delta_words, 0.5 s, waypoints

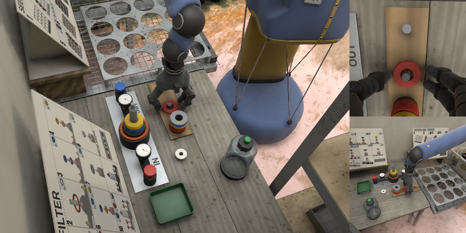R 49 949 702, 0 100 0, 95 0 31, 63, tips 0 -43 177, 15 42 178, -15 42 178. Base. Camera 981, 6 82 56, 100 -7 0

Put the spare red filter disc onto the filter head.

R left 1 near 1 cw 1 close 32t500513499i500489500m500488500 B500500500
